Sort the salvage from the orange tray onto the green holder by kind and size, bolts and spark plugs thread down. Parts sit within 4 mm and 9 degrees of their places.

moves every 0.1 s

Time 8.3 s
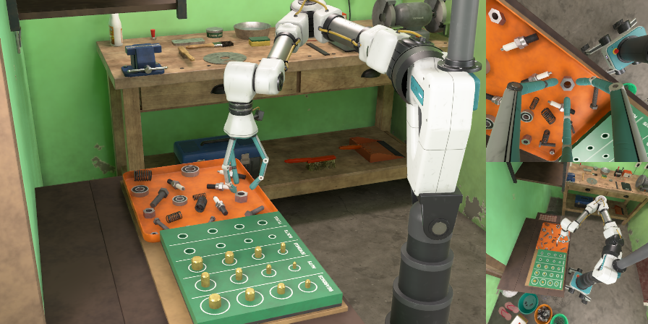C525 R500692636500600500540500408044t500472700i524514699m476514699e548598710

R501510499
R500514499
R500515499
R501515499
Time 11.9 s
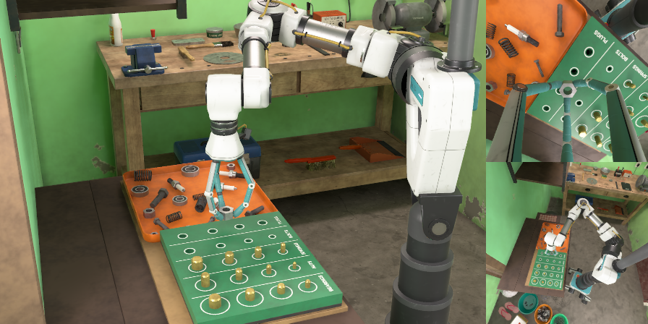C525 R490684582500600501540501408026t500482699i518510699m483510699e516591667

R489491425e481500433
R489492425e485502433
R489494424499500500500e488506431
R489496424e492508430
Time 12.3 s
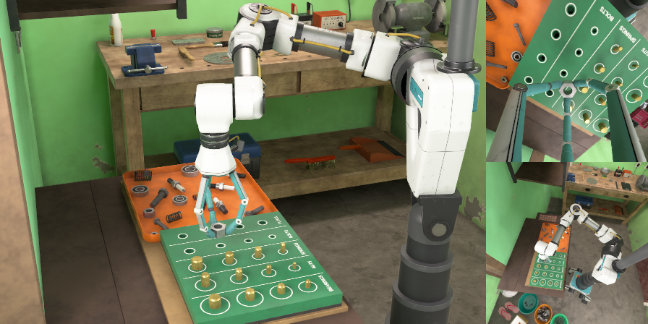C525 R487682558501600501540501408026t500482699i518510699m483510699e511591644

R490499424e496510428
R491504431500500500500e499513430
R492507440e503515440
R494507456e503512457
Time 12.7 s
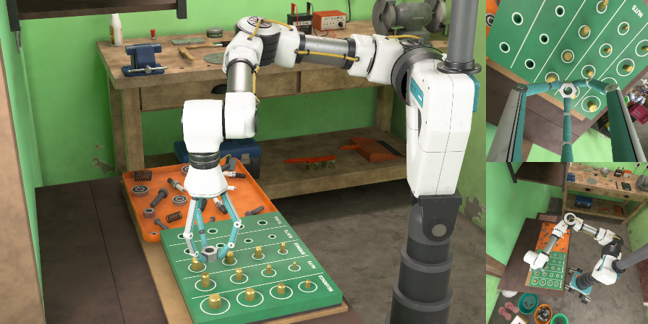C525 R483683535502600501540500408026t500482699i518510699m483510699e510595621

R497505475
hold
Ri482491494
hold
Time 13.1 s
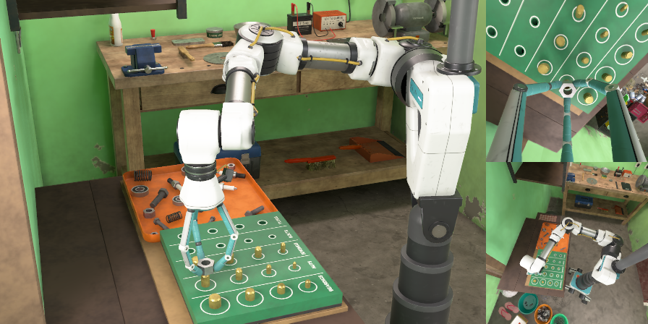C525 R482684529501600501540500408026t500482699i518510699m483510699e510596615

hold
R500503499
R499506499
R499509499
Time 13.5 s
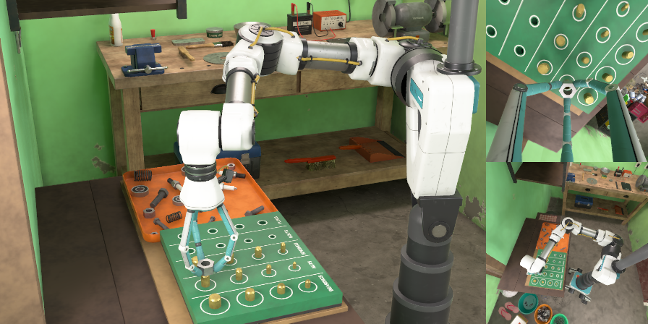C525 R482685529501600501540500408026t500482699i518511699m482510699e510597615

R500509499
R501511500
R501512500
R502514500
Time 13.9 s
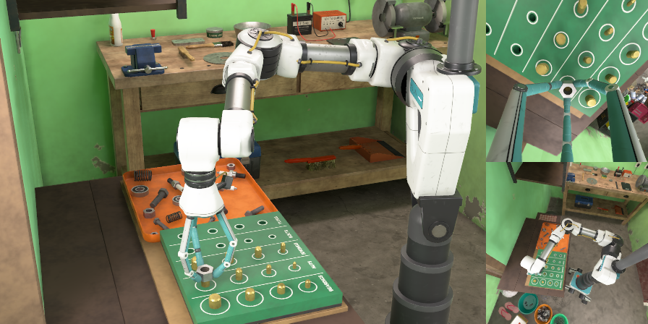C525 R481689529501600501540500408026t500482699i518511699m482510699e510599614

R501514499t500509497i487492495m514493495
R501510499t500503499i495497499m505498499
R501505499t500499500i500501500m499500500
Rt500499500i501501500m499500500
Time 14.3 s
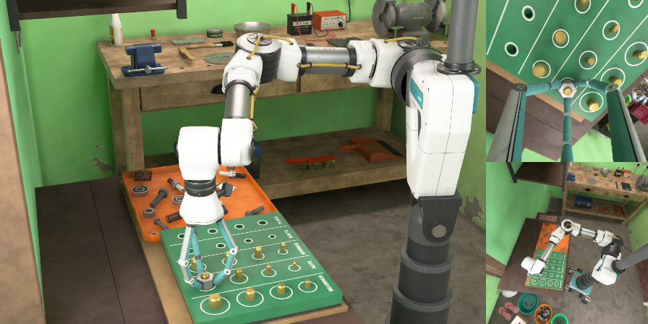C525 R481693529501600501540500408029t500481699i519511700m482511699e510602614

Rt500498500i501501500m498501500
Rt500498500i502501500
Rt500494500i504502500m496502500
Rt500494500m497502500
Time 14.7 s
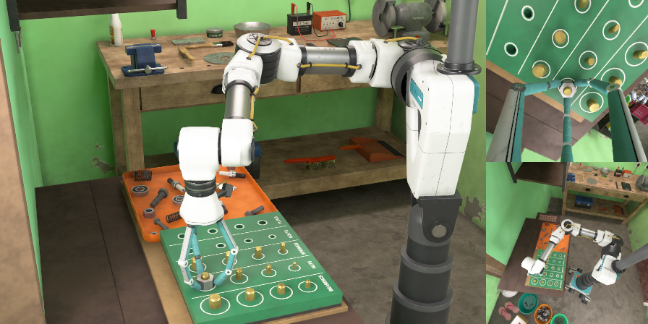C525 R481693529501600501540500408035t500477699i521513700m479512700e510602614

hold
hold
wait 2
R501490499
R500481501
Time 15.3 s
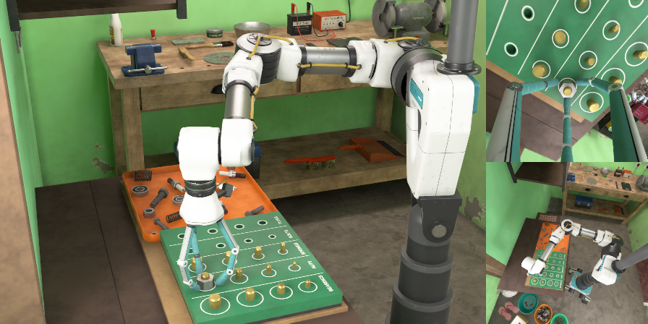C525 R481693529501600501540500408041t500473699i524514700m477514700e510601614

R497476509500498500500e500487508
R492478520500497500500e499486519
R483483537500494500500e497490532
R476487552500493500500t500501500i499499500m501499500e496494543
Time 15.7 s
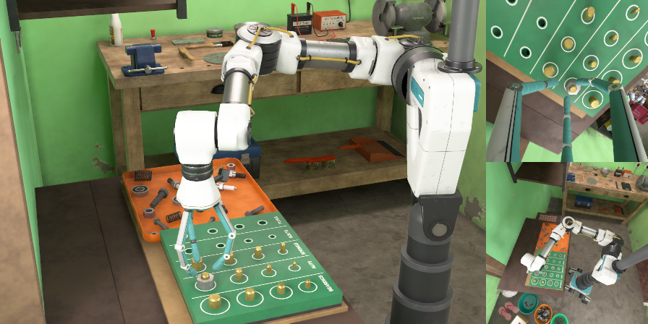C525 R479686534501600500542500409041t500473699i524514700m477514700e510597619

R472491562500491500500t500503500i495496499m505497499e497496551
R470493566500491500500t500501500i499499500m501499500e499497553
R471496567500491501500e501500553
R470499567500491501500e503501550
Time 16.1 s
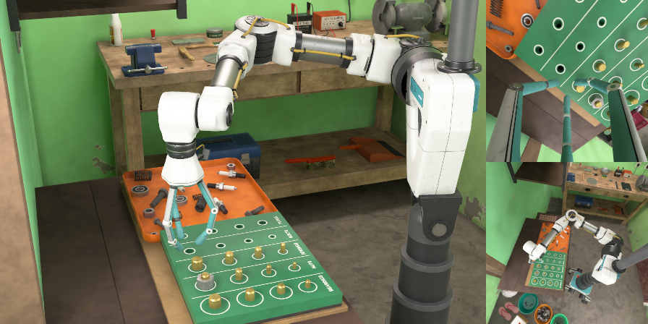C525 R470683554501600500551500414037t500475699i522512699m479512699e509596636

R470502566500491500500m499501500
R470502566501491500500
R470504565501491500500
R470506566501491501500
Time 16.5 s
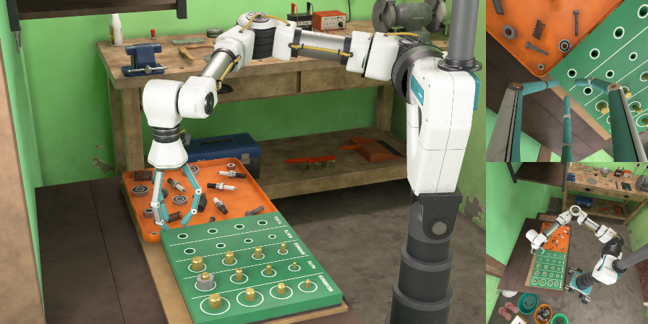C525 R460684576501600500560500420038t500474699i522513699m478513699e511597651

R470508566500491501500e508509537
R470509566500491501500e508508533
R471511565500491500500e508510529
R471513563501491500500e507513524
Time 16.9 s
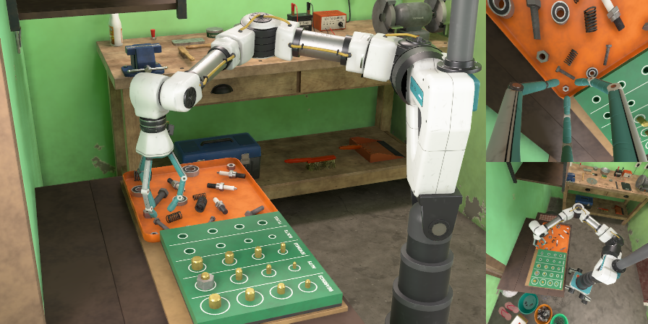C525 R450688597500600500567500426038t500474699i522513699m478513699e513600663

R475515555501492500500e506514519
R480516545501493501500e504511513
R488512528e502510508
Re501506504
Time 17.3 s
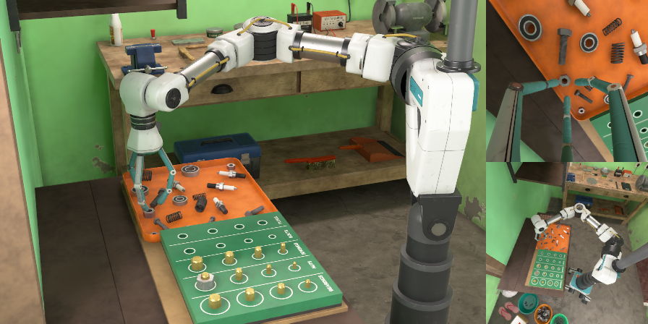C525 R442693613500600500573500432038t500474699i522513699m478513699e515603668

hold
hold
hold
R501498499500500500500
hold
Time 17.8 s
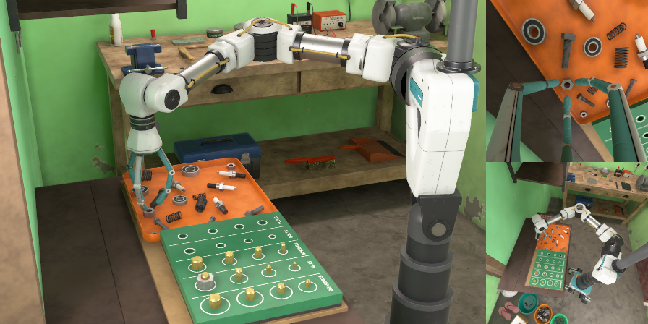C525 R442693615500600500573500432038t500474699i522513699m478513699e515604668

hold
hold
R501504498500502500500
R500509498500503500500
R500515498
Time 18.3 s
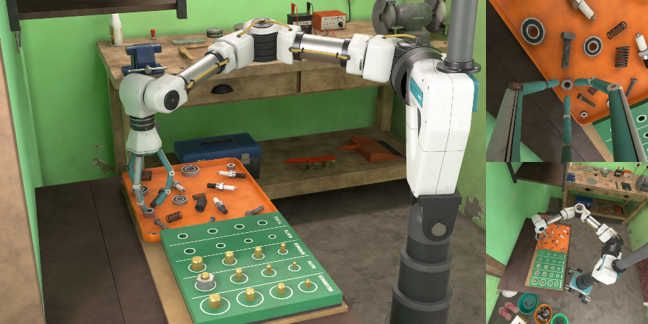C525 R441694614500600500573500431038t500474699i522513699m478513699e515605668

R500517499
R501515500
R501511500
R501507499
